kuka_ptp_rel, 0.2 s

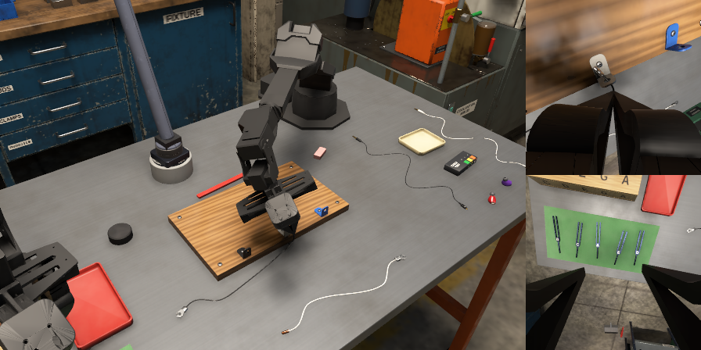R joints 1 -2 93 -2 93 -2, 397 -473 225, -5 -4 -100, -6 100 -4, 66. L joints 63 49 49 -22 86 34, 373 14 48, 30 23 -93, 47 81 35, 0. Camera 775 -491 683, -55 57 -61, 72 70 1

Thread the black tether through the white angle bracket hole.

L: GRIP(15.0)
